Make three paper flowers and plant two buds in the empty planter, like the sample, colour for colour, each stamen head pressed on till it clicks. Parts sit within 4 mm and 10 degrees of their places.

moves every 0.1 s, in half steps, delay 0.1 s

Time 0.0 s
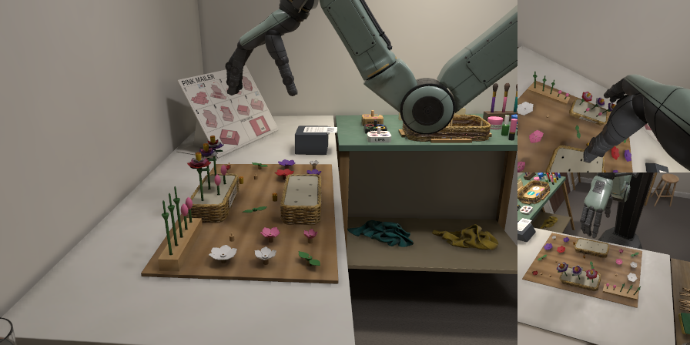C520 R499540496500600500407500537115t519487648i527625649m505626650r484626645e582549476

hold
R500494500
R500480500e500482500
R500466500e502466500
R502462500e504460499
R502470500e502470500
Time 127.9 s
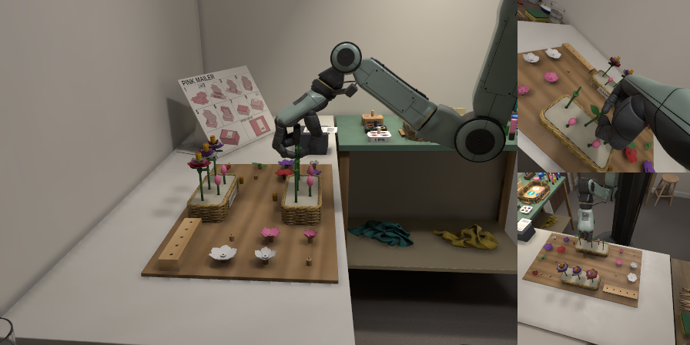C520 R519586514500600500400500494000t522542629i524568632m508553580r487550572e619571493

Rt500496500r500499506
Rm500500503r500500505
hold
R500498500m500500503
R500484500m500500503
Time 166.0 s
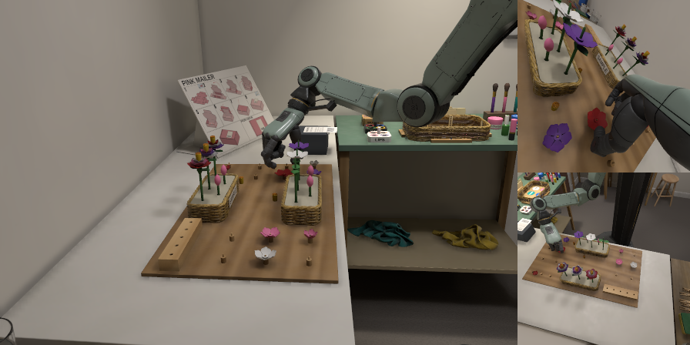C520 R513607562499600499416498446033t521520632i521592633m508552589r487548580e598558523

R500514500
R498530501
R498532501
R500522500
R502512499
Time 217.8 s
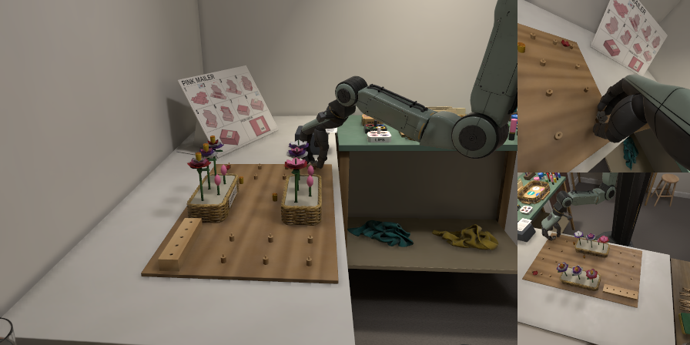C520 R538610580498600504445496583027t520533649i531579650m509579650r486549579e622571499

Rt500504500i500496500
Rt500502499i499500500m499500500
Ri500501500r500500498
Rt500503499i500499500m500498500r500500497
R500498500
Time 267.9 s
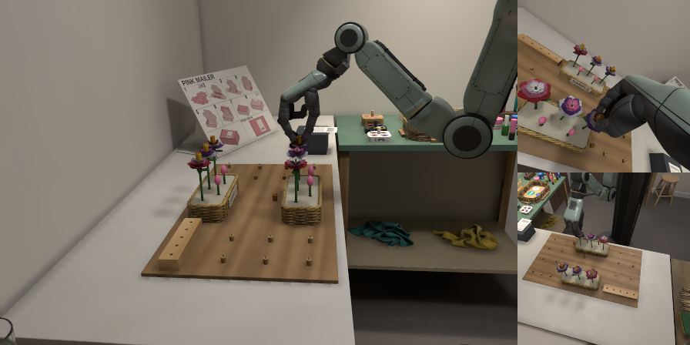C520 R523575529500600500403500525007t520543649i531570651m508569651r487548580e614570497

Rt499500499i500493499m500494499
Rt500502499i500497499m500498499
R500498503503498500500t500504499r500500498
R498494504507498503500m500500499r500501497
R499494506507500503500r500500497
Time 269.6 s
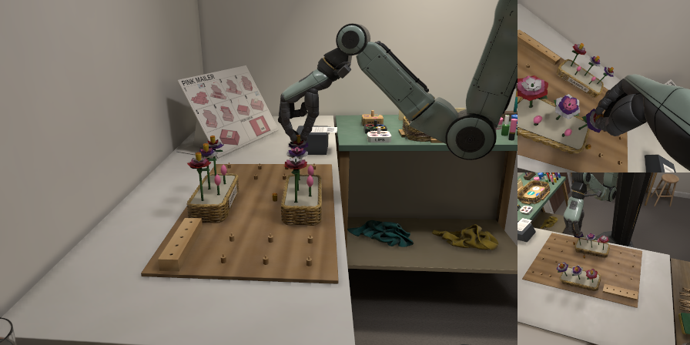C520 R522575531498600505403497524005t520544649i531568650m508567650r487548576e616570496

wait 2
Rt501503499r500500499
Rt500501500i500499500m500499500
Rt500499500i500501500m500501500r500500501
Rr500500501
Rt500499500i500501500m500501500
Rt500499500i500502500m500502500
Rt500497500i500504500m500504500
Rt500494500i500506500m500507500r500500501
Rr500500502
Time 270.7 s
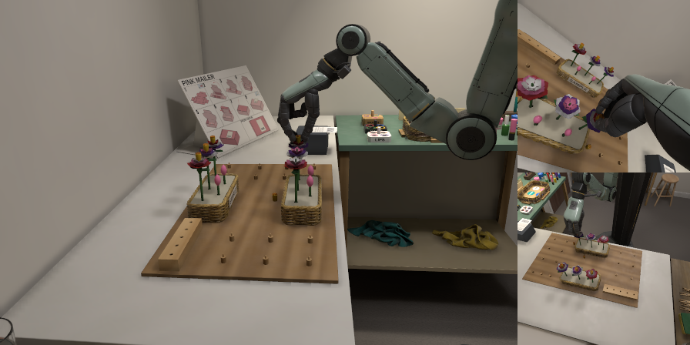C520 R522575531498600505403497524013t519540649i531573650m508572650r487548577e616570496

hold
Ri499501500r500500502
Rm500500499
hold
hold
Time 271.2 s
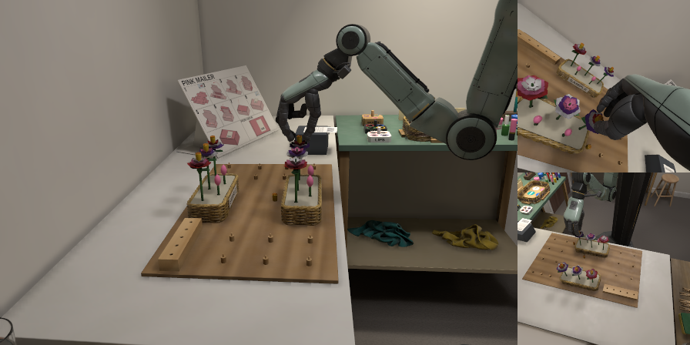C520 R522575531498600505403497524020t519536649i530575650m508575650r487548579e616570496

R500496500
R500482500
R500464500500502500500
R501444504
R503428508499502498500
R510424515
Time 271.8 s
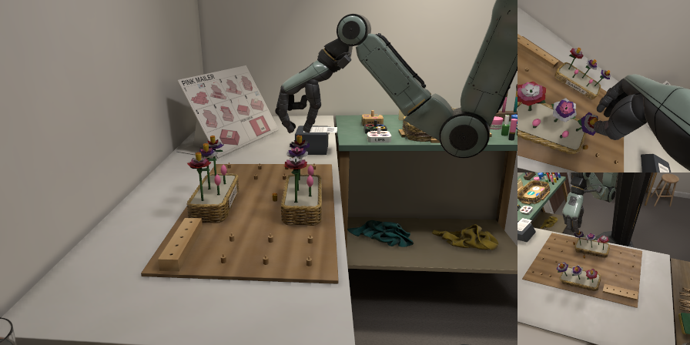C520 R522566531498600505403497526020t520536649i530575650m508575650r487548579e608568500

R516434523499502498500
R522470531499502498500
R525510539499502498500
R522550536497502500500
R521582529497504500500
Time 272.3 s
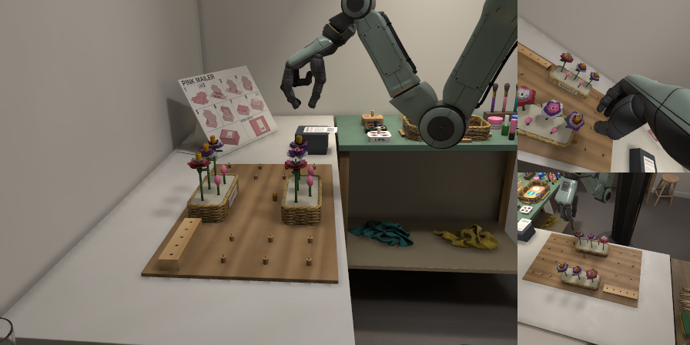C520 R527558539499600504404498527020t519536649i530576650m508575650r487548579e607567504

R515598521499504498500
R511604516499504498500
R508606511500504500500
R506604508500504500500
R503602505498504501500
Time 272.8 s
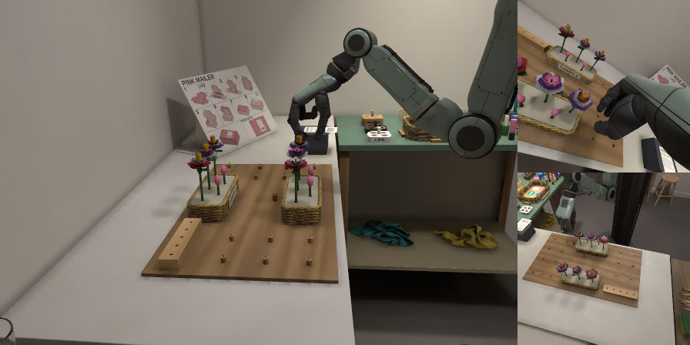C520 R531585544500600501405500531020t520536649i530576650m508576650r487548579e623571495

R501594502
R502572499500502500500
R502546499
R500524500
hold
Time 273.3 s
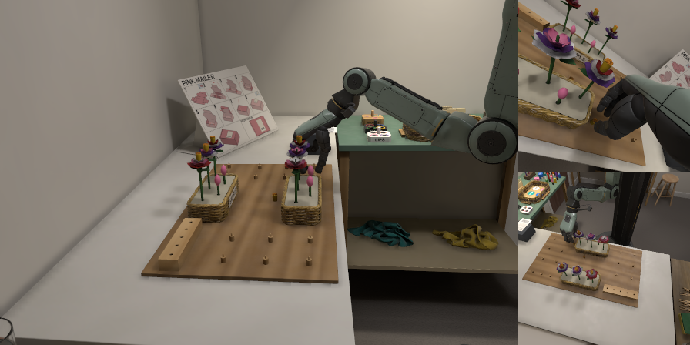C520 R531605544501600500405501533020t520536649i530576650m508576650r487548579e628572491

R500500500
hold
hold
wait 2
R500518500
R498532501
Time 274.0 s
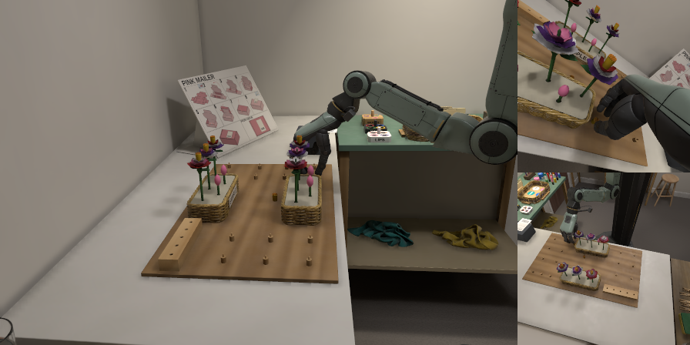C520 R531606545500600500405500533020t520536649i530576650m508576650r487548579e629572491

R500532500
R500526500
hold
R502504499
hold
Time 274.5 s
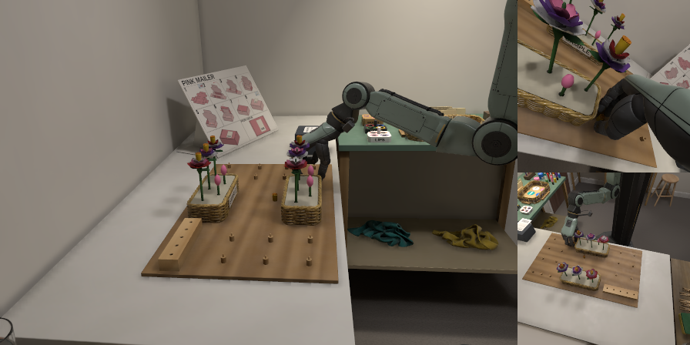C520 R531612545500600500405500533020t520536649i530576650m508576650r487548579e630572490

R500500500
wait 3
Rt500505499i500495499m500497500
Rt500507499i500493499m500496500
Ri500494500m500496501
Rt500504500i500496500m500496500
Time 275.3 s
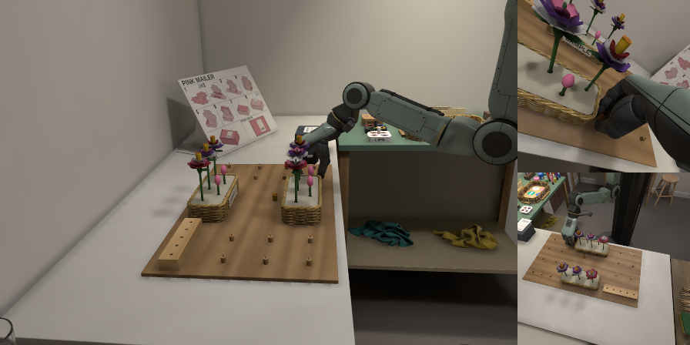C520 R531612545500600500405500533009t520542648i530570650m508572650r487548579e630572490

Rt500503500i500497500m500495500
Rt500501499i500498499m500498499
Rt500503499i500498499m500499499r500500498
Rr500500496
Rt500504500i500498500m500498500
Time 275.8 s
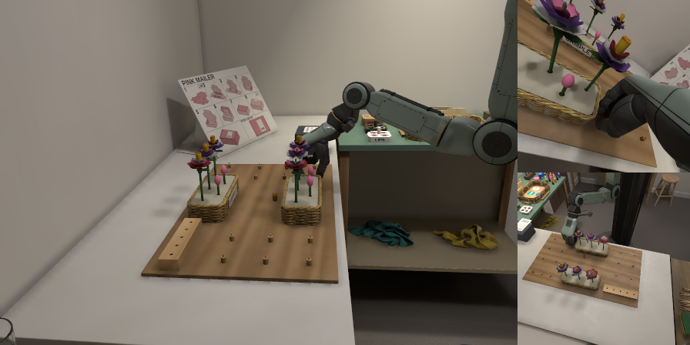C520 R531612545500600500405500533006t519544648i531568649m508569649r487548578e630572490

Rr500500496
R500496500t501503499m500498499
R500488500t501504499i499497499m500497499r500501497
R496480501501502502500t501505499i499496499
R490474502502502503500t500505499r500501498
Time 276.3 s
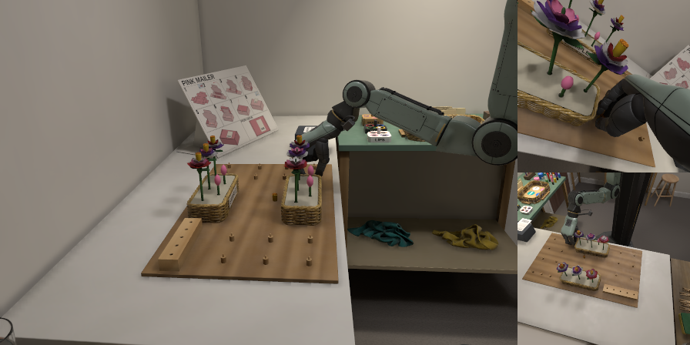C520 R531609545500600500406500533004t520544649i531567650m508569650r487549573e629572491

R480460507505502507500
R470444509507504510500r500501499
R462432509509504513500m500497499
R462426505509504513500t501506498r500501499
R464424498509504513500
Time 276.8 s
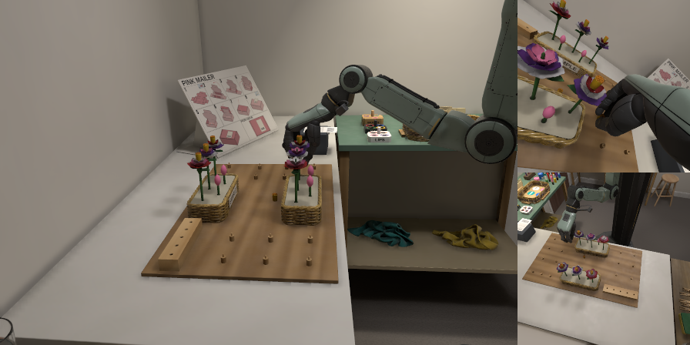C520 R522594547490599508407488536004t520544649i531567650m508568650r487550571e625572493

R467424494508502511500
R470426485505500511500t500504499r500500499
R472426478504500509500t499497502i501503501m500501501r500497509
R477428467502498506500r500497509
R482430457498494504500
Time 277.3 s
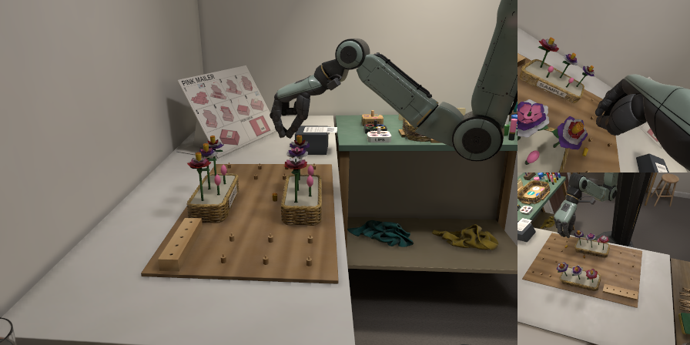C520 R514573542481597513409478535001t520547649i531566650m508567650r487548577e618571495

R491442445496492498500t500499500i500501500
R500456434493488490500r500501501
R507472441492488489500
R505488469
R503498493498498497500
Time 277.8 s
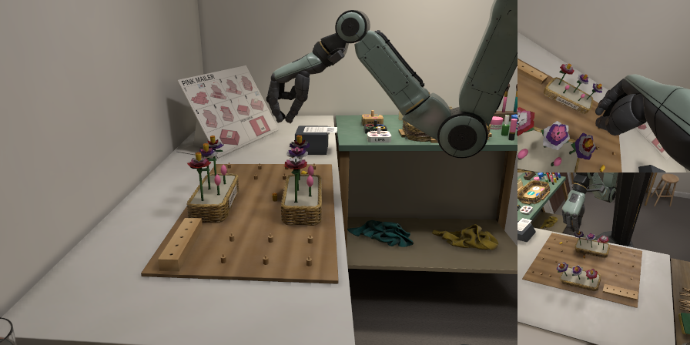C520 R514562528485599507406484529002t520546649i531567650m508567650r487549580e611569496

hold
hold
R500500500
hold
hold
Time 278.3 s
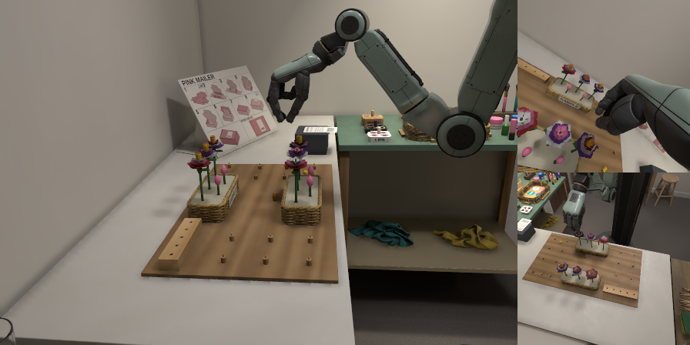C520 R514562528486599507405485529002t520546649i531567650m508567650r487549580e610569497

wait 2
Rt500498500i500503501m500500499
Rt499486503i499517504m499493493
Rt500471504i496536504m498482471
Rt500455501i493546499m499484451
Rt501457497i492533497m501494451
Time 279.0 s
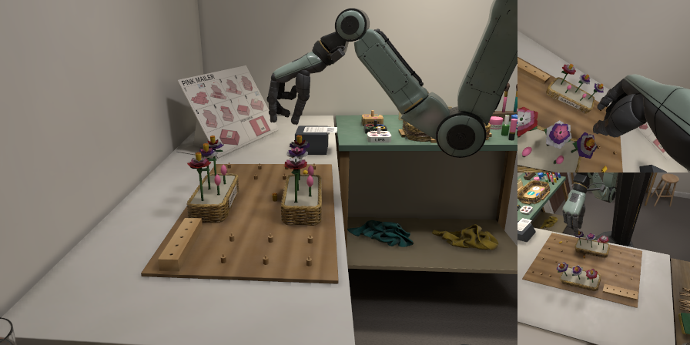C520 R514562528486599507405485529037t519519653i528601654m506549621r487549580e610569497

Rt501470496i494520496m502502471
Rt500484496i495512496
Rm500501496
hold
hold
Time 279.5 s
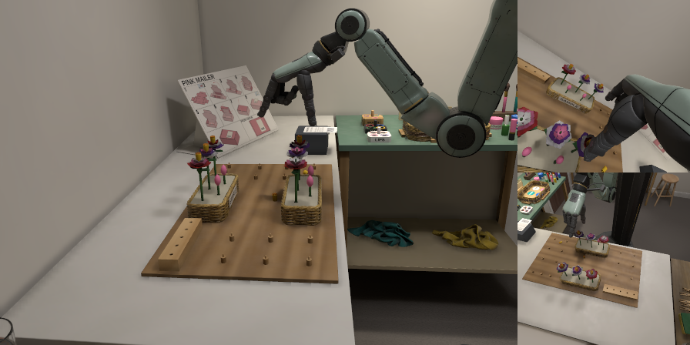C520 R514562528486599507405485529079t519488648i520620650m508552590r487549580e610569497

Rt500504501i499500500
Rt500508501i500497500
Rt500511501i500494500
Rt500512500i500491500
Rt500511500i500490500
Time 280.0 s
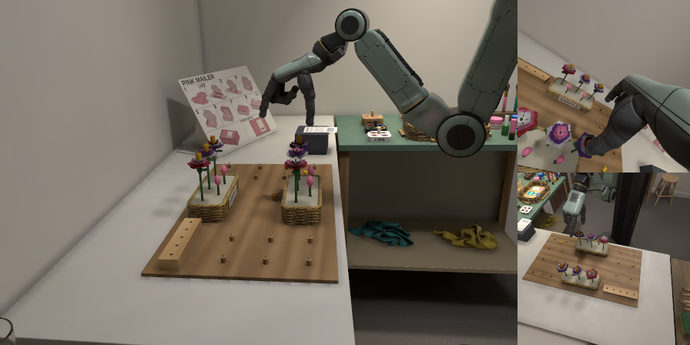C520 R514562528486599507405485529065t520499649i520613650m508552589r487549580e610569497

Rt500511500i500490500
Rt500511500i500489500
Rt500511500i500490500
Rt500511500i500489500
Rt500510500i500489500
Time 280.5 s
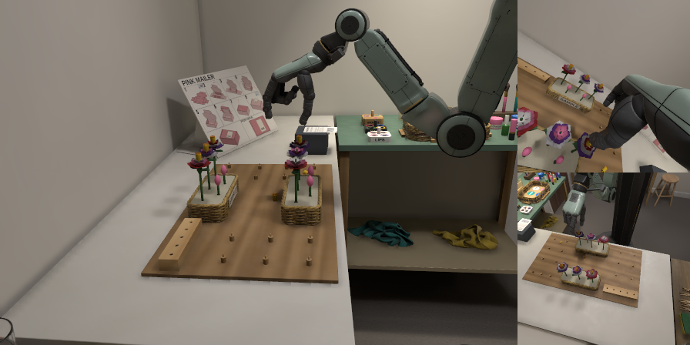C520 R514562528486599507405485529040t519515649i520597650m508552589r487549580e610569497

Rt500509500i500489500
Rt500509500i500489500
Rt500509500i501489500
Rt500510500i500494500
Rt500505500
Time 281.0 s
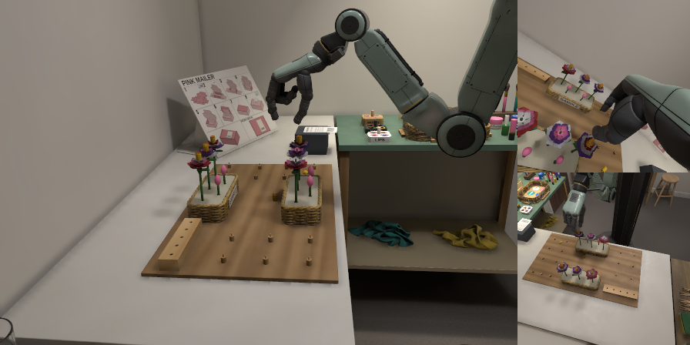C520 R514562528486599507405485529018t519529649i520581650m508552589r487549580e610569497

Rt500502499i500494499m500500499r500500499
Rt500499500i500498500m500501500r500499500
Rt500503500i500497500
Rt500503500i500498500
Rt500501500i500499500m500500501
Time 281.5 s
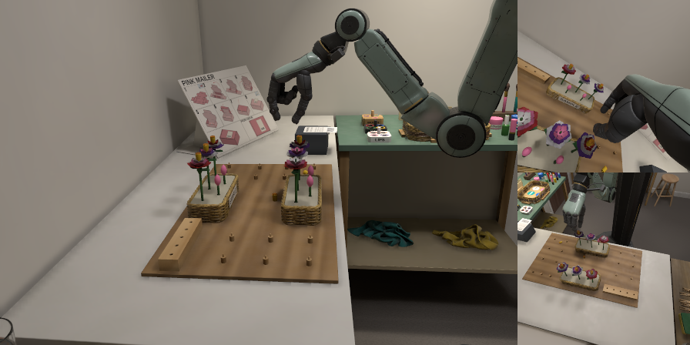C520 R514562528486599507405485529013t520533649i520578650m508553589r487548580e610569497

Rr500501500
Rt500501500
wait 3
R504502509497496500500
R507506524494488499500
R512518538490482497500
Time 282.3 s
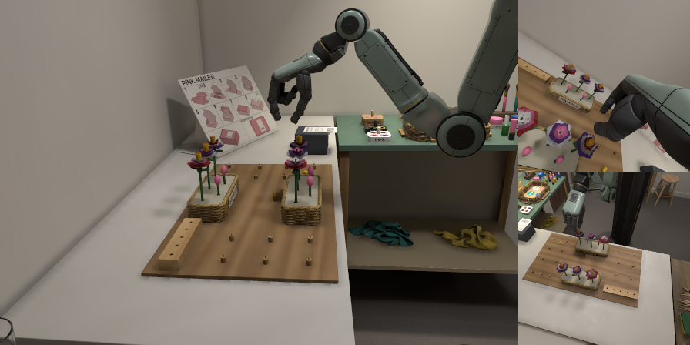C520 R515563529486599505405486526011t520535649i520577650m508553590r487549580e610569498

R516530547487478495500
R517538549487476495500
R516540547487476495500
R515540546487478495500
R515540546485478496500
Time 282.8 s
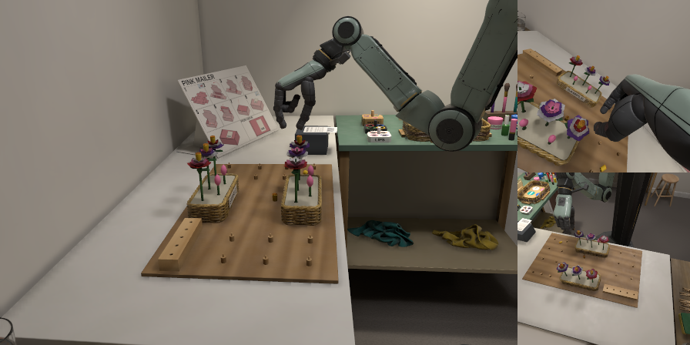C520 R519572541491599490401492506011t520535649i520577650m508553590r487549580e609567507

R515542546485476496500
R513544547487476495500
R512544545487476495500
R513544542488476496500
R513544542488478496500
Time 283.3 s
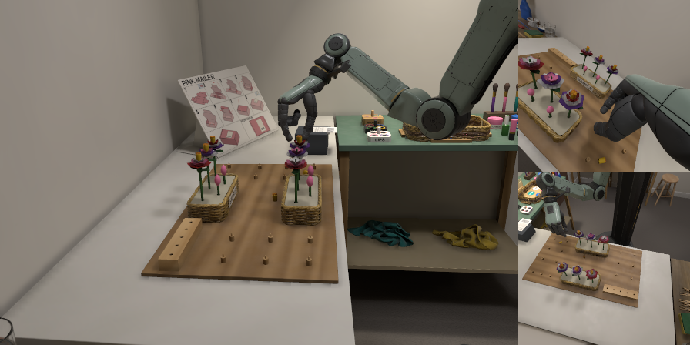C520 R523584553500597475401496484011t520535649i520577650m508553590r487549580e606563519

R514544541487478495500
R513544542488478494500
R512544541489478495500
R511542536489478495500
R509538530489480495500
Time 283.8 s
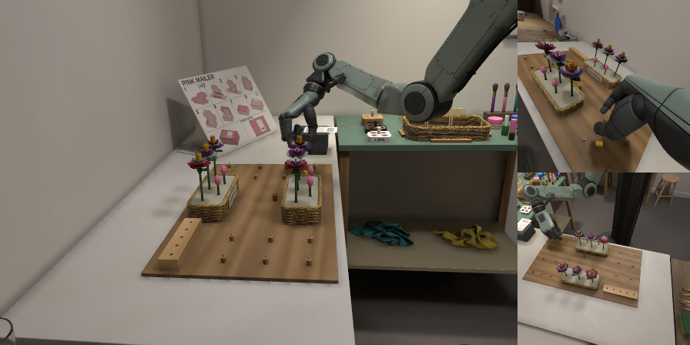C520 R527596564510593464407496463011t520535649i520577650m508553590r487549580e599554534

R508536529490484497500
R506534523493486497500
R504532517493486497500
R502522510496490498500
hold
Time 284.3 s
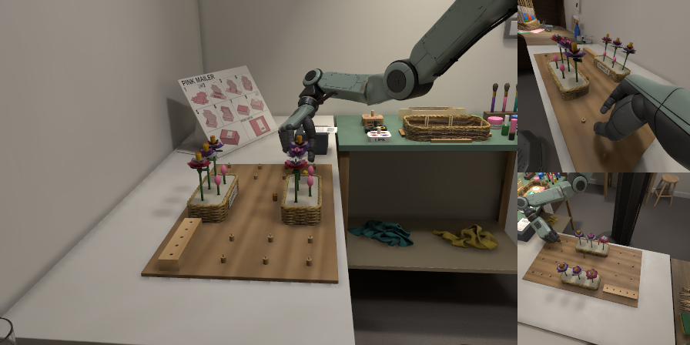C520 R529605570519589458414495450011t520535649i520577650m508553590r487549580e592542545

hold
hold
hold
R500502500
hold
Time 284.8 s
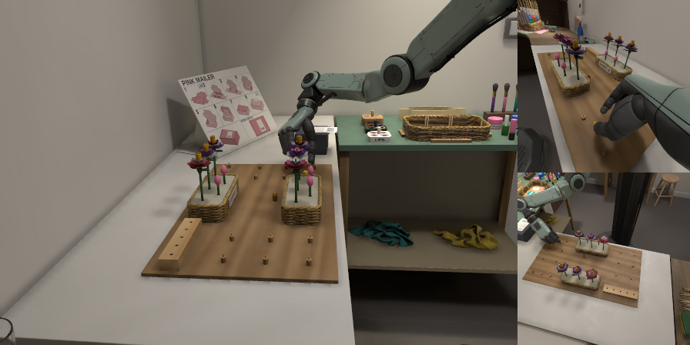C520 R529606570519589459414495449011t520535649i520577650m508553590r487549580e592542545

hold
R502510499
R500522500
R498526501
R498524501
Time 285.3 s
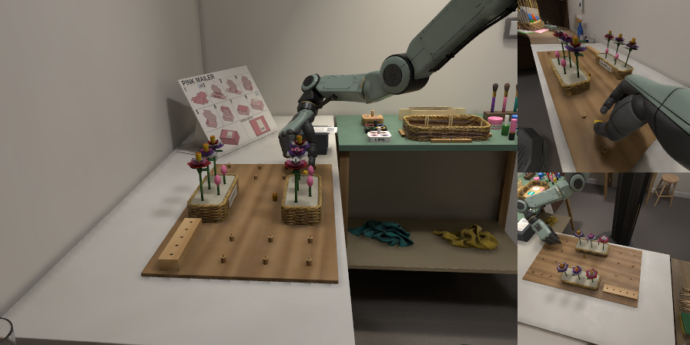C520 R529609570520589459414495449011t520535649i520577650m508553590r487549580e591541546

R500520500
R500516500
hold
R500506497
Rt498499500
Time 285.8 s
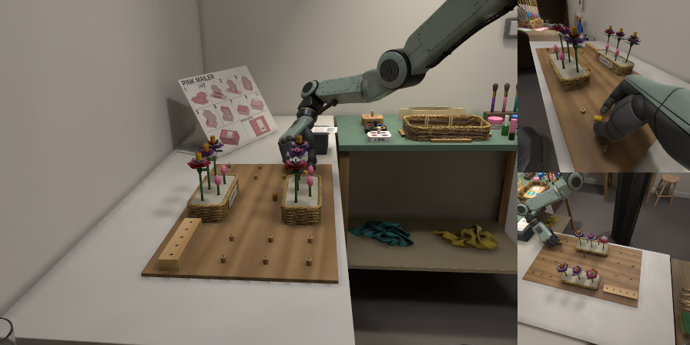C520 R529613570520589459414495449011t521535648i520577650m508553590r487549580e590540547

hold
hold
hold
Rt497499501
hold
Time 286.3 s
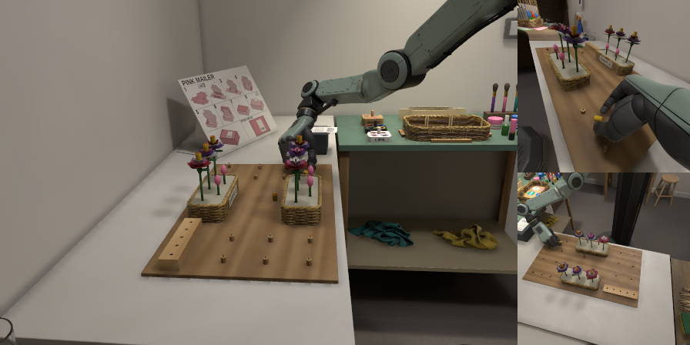C520 R529613570520589459414496449011t521535648i520577650m508553590r487549580e590540547

hold
hold
R499506498t498502500i500498500
R499504498t499506500i501494500
hold
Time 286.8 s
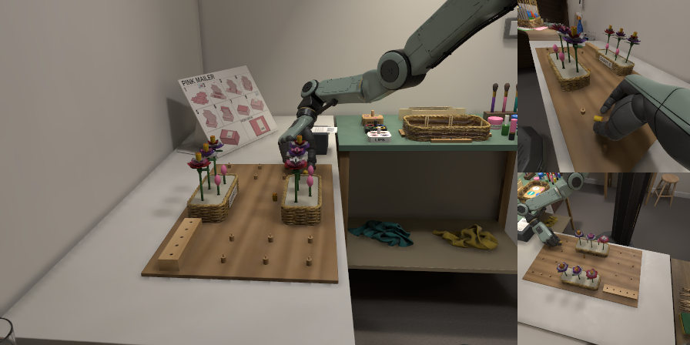C520 R529613570520589459414496449010t521535649i521577650m508553590r487549580e590540547

Rt499507499i501494500
Rt498507499i500494500
Rt498507499i500495500
Ri501494500
Rt499502499i501496499m500500499
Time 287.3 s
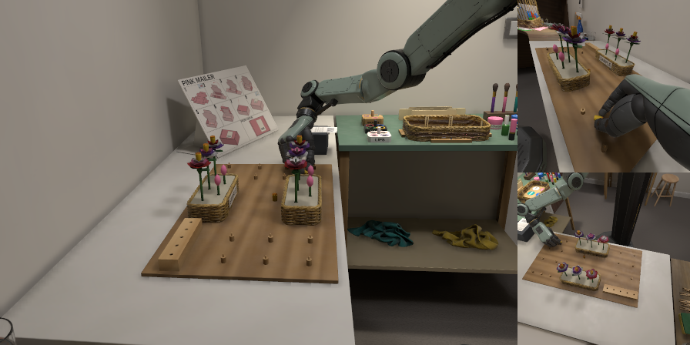C520 R529613570520589459414496449000t521542649i521569651m508553590r487549580e590540547

R500500497t499505498i501492497m500500496r500500497
R500494497t499506498r500500496
R500488500t500509498i501492498m500500496
R500484500t501507499i501495499m500500496r500500497
R500478500t501505499m500500496r500500497
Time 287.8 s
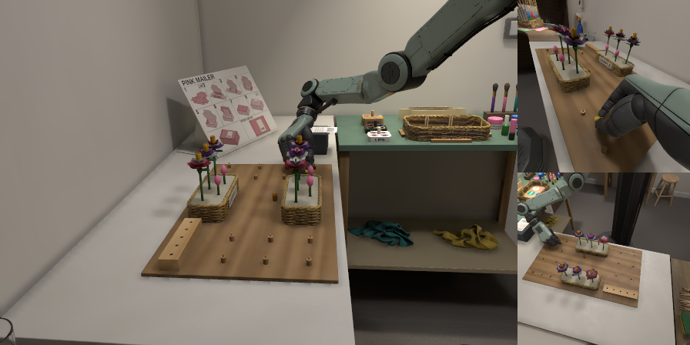C520 R529611570519589459414496449000t520546648i522563649m508553585r487549576e591541546

R500474500t500501500m500500497r500500497
R500472500t500502499i500497499r500501498
R500476500t500503499m500500499r500501498
R502488499t500504499i500496499m500500498r500501498
Rt500504499i501496499r500501498
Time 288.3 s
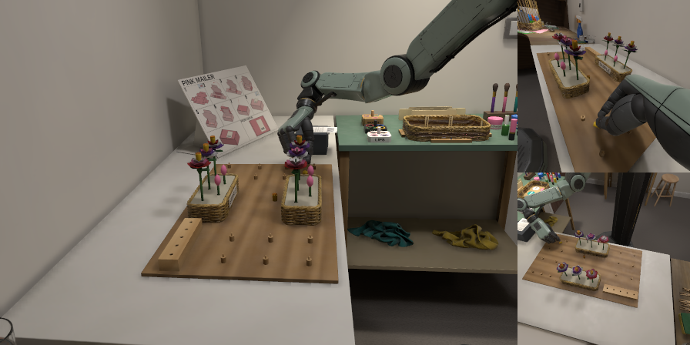C520 R529604570519589459414495449000t520547648i522563650m508553581r487550572e592543545

R500500500m500501498r500501498
Rt500502499i500498499
Rm500500501r500500501
Rr500499502
Rm500499502
Rt500502500
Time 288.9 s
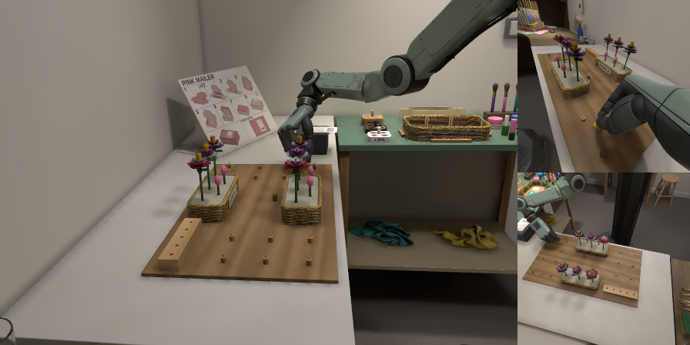C520 R529604570519589459414495449000t520547648i522563649m508553581r487550572e592543545

Rt500499501i500503501m500500501
Rt500487503i498519504m500500502r500500501
Rt499466504i497537504m500500505r500499503
Rt500449500i498552499m500500507r500499506
Rt501460498i499538497m500500506r500499506
Rt501472496i500522496m500500503r500500505
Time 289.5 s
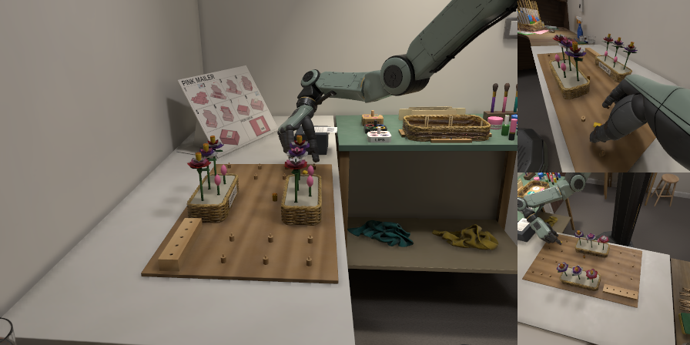C520 R529604570519589459414495449062t519501651i520613652m508552588r487549577e592543545

Rt500486497i500512497m500500501r500500502
hold
hold
hold
Rt500501500i500494501
Rt500504501i500490501
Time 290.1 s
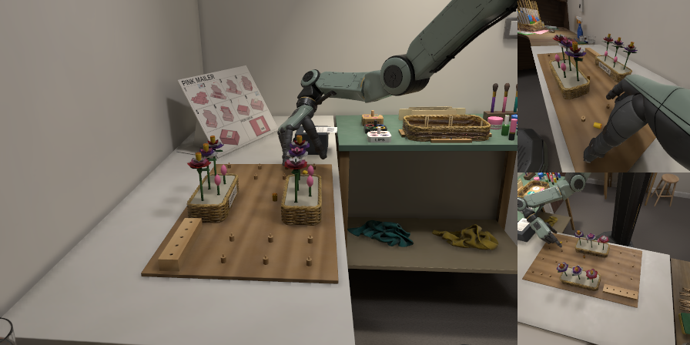C520 R529604570519589459414495449081t519488648i520623649m508552589r487549580e592543545

Rt500508501i500488501
Rt500510501i500490501
Rt500511500i500490500
Rt500511500i500489499
Rt500511500i500489494
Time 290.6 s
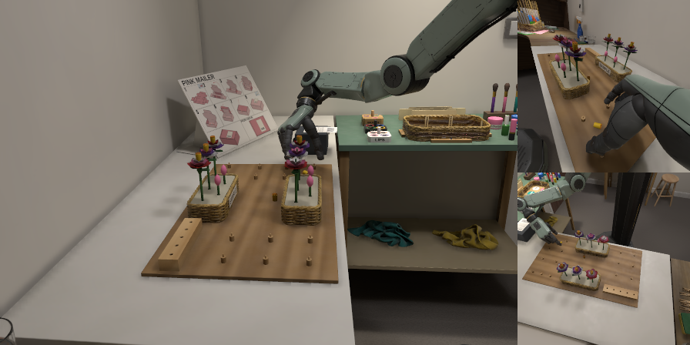C520 R529604570519589459414495449057t520502649i520605650m508552589r487549580e592543545

Rt500509499i500490489
Rt500510493i501491485
Rt501511486i502491486
Rt502511481i502491491
Rt502508486i502490496
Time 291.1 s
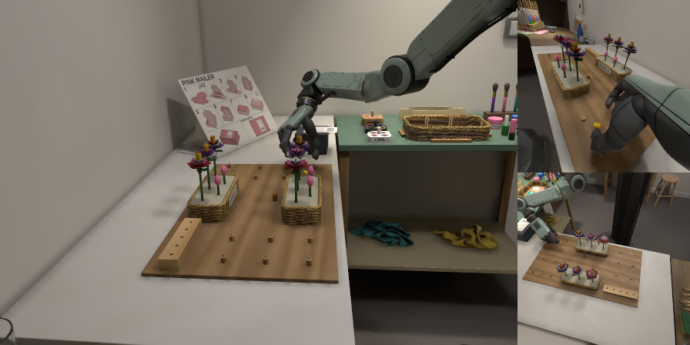C520 R529604570519589459414495449031t521520636i522588631m508552589r487549580e592543545

Rt501508492i501494499
Rt500509498i500495500
Rt500509500i500496501
Ri500497500
Rt500501500i500498500
